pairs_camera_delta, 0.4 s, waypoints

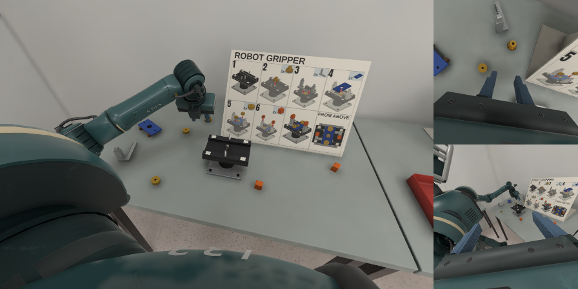R 390 110 62, -72 -33 60, 68 -48 55, 110. L -56 -92 655, 5 35 94, 99 10 -9, 38. Base. Head 33 45. Camera 484, 0 -71 -70

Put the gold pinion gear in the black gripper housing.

L: position x=+10 y=-14 z=+57 rotation rx=+0.9 ry=+5.0 rz=+4.4 | base forward=+0 left=+0 turn_left=+0.0
